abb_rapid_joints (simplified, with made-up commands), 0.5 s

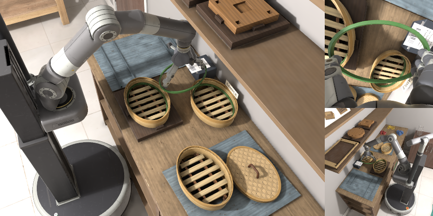R joints 27 36 33 94 -40 64 -22, 649 -26 969, 3 1 -100, 95 30 3, 152, tips 0 -111 163, 30 108 166, 0 110 165, -30 108 166. Torso joints 752. Base. Camera 148 -1014 2134, 23 57 -79, 93 -37 0
MoveAbsJ [26.6,36.1,32.6,93.8,-39.5,64.2,-21.8], v10, fine, tool0;
g_MoveTo 152.3;
Set_thumb [0.0,-110.6,162.8];
Set_index [30.3,107.8,165.8];
Set_middle [0.0,109.8,164.8];
Set_ring [-30.3,107.7,166.0];
Set_torso [752.3];
Set_base [0.0,0.0,0.0];

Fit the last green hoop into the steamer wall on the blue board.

MoveAbsJ [36.5,33.0,24.6,96.3,-33.2,61.1,-7.8], v400, fine, tool0;
Set_thumb [0.0,-115.2,159.9];
Set_index [30.3,110.7,164.2];
Set_middle [0.0,110.0,164.6];
Set_ring [-30.3,110.6,164.6];
